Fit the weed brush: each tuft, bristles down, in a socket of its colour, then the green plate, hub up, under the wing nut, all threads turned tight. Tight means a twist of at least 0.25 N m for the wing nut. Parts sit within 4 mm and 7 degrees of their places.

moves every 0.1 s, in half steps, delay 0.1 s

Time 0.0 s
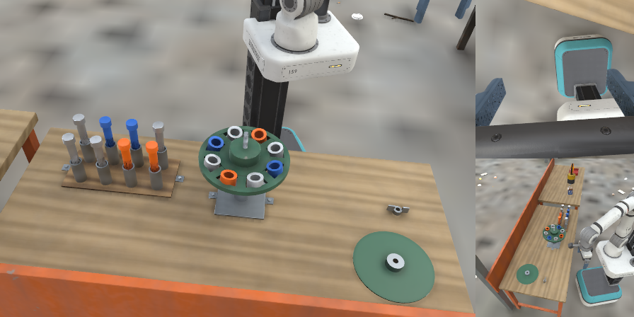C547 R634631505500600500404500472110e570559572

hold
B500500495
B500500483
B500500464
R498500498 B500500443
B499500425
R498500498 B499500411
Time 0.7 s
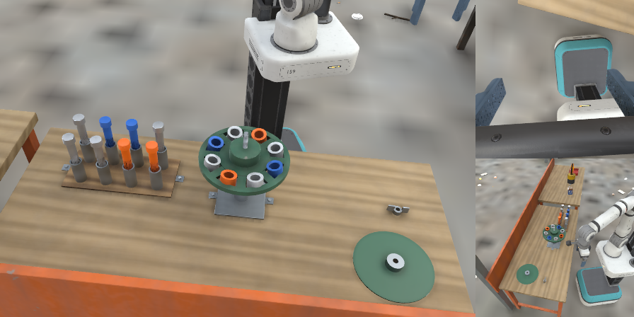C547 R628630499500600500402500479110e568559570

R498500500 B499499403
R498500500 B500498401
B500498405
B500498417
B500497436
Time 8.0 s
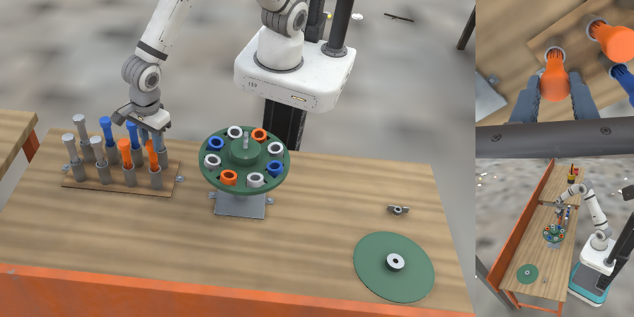C547 R453704454500600500416500555030e499582506

R500392500
R502388500
R510388501502500500500
R524392501
R546404502504500498500
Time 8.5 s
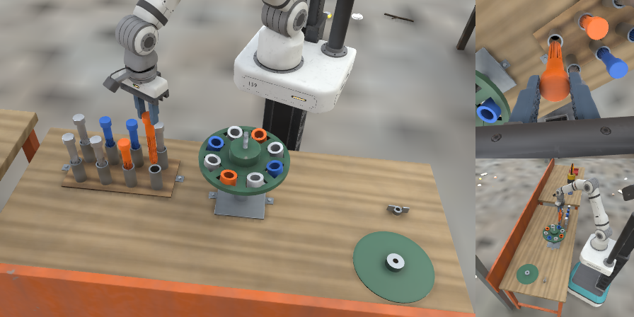C547 R454678454500600500416500554030e507573516

R568420502506500497500
R590442503509500495500
R602458504509500495500
R608470505509500495500
R610476505509500493500
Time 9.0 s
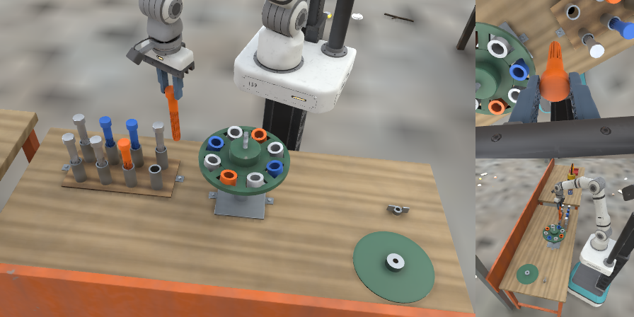C547 R472659454502600505416499555030e520565523

R612480503511500493500
R612480503509500493500
R612478503509500495500
R610480505509500495500
R604494506509500495500
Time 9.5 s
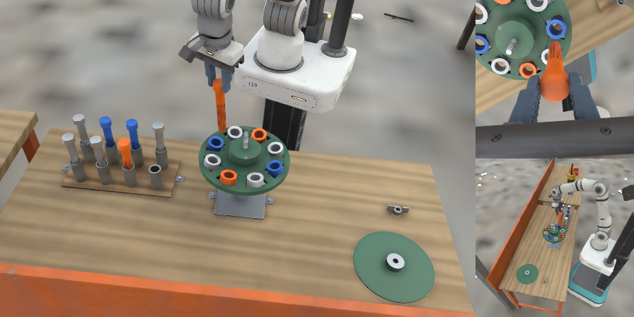C547 R503653455507599514416498554030e532561529

R592514507509500495500
R559526509
R529532508502500496500
R507522505
hold
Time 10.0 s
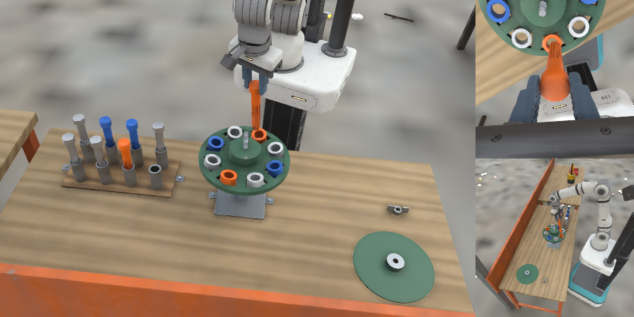C547 R519656457509598519416498554030e535561529

hold
hold
R506510503
R514524504
R515536508
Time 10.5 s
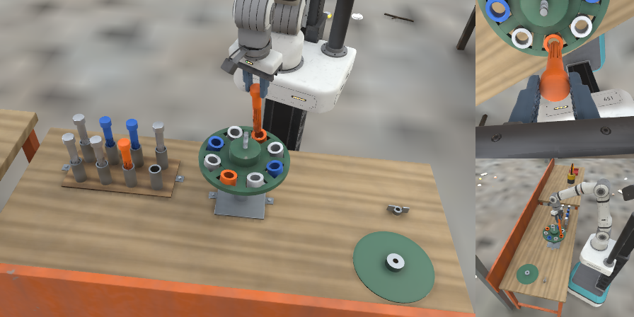C547 R520659458510598519416498554030e535561529

R511546509
R507568513
R506588517
R508602519
R508604521
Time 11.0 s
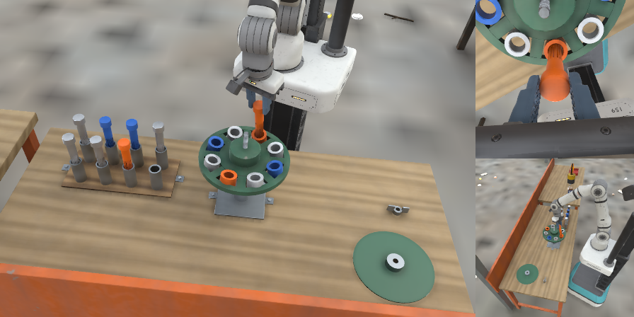C547 R523676461510598519416498554030e535563524

R508598519
R506586517
R505562513
R503540508500500500515
R503520504
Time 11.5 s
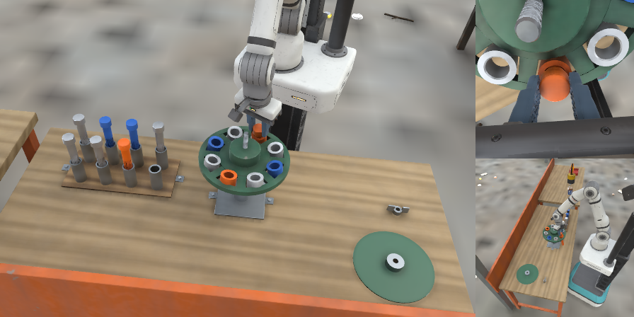C547 R524697465510598519416498554030e532568513

hold
hold
hold
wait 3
R498484498
R493466495
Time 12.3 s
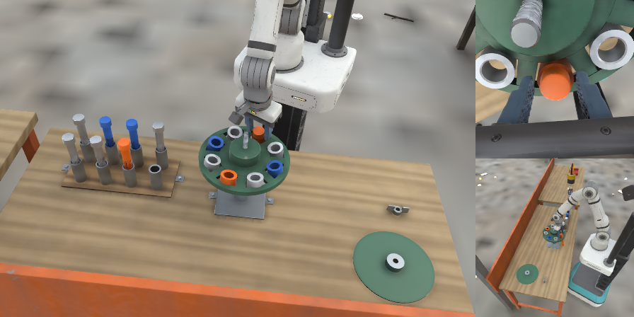C547 R525699465510598519416498554045e532568511

R471446492496500502500
R444442497496500503500
R415462506494500503500
R396490514494500503500
R385506516491500505500
